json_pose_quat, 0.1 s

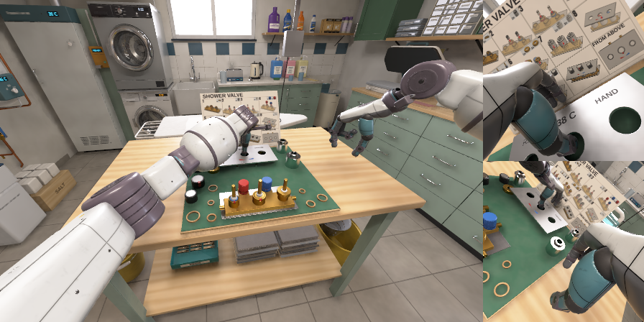R 709 -455 187, 0 0 -100, 90 43 0, 33, tips 22 21 153, 21 94 155, 9 54 93. L 1011 -154 51, 18 0 -98, -98 0 -18, 69, tips 21 -14 153, 30 -102 154, 6 -103 155. Base. Head -10 33. Camera 239 -15 479, 83 -14 -54, -17 -99 0
{"right": {"position": [0.709, -0.455, 0.187], "rotation": [0.000, -0.533, -0.846, 0.001], "gripper": 0.033, "thumb": [0.022, 0.021, 0.153], "index": [0.021, 0.094, 0.155], "middle": [0.009, 0.054, 0.093]}, "left": {"position": [1.011, -0.154, 0.051], "rotation": [0.064, -0.705, 0.704, -0.067], "gripper": 0.069, "thumb": [0.021, -0.014, 0.153], "index": [0.030, -0.102, 0.154], "middle": [0.006, -0.103, 0.155]}, "base": [0.000, 0.000, 0.000], "head": [-0.173, 0.576]}

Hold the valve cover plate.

{"right": {"gripper": 0.032, "middle": [0.009, 0.054, 0.094]}, "left": {"position": [1.010, -0.154, 0.040], "rotation": [0.064, -0.704, 0.704, -0.067], "thumb": [0.021, -0.013, 0.153], "index": [0.030, -0.102, 0.155], "middle": [0.006, -0.103, 0.154]}, "head": [-0.173, 0.579]}
